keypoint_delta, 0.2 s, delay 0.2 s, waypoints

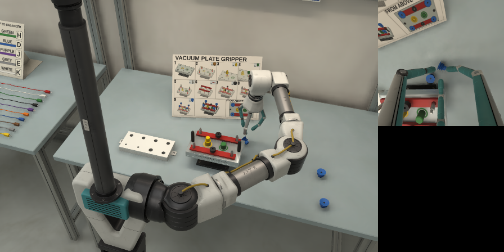R 229 1151 1205, -6 99 13, 60 14 -79, 33, tips 0 -23 199, 20 11 199, -20 11 199. Base. Camera 1246, -2 68 73, 100 2 0

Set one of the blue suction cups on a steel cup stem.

R469521542543514431541482441t500500500i500500500m500500500 B500500500
